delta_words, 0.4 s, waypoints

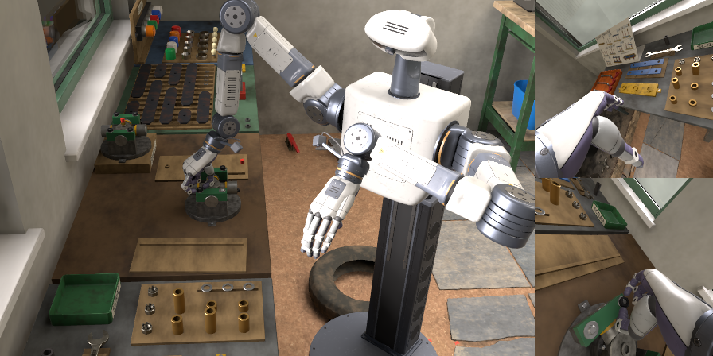R -201 988 1521, 0 100 -1, -85 -1 -53, 12, tips 14 28 107, 18 66 108, 7 45 64, -10 42 56, -22 42 51. L 126 785 1036, 0 100 0, 66 0 75, 96, tips 15 12 123, 21 -106 124, 4 -106 125, -13 -107 122, -28 -104 102. Base. Camera 1085, 0 52 85, 100 -1 0

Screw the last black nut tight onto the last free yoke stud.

R left 1 up 31 open 1t502500500i500500500m500499505r500499504l501498502 L right 0 B500500500
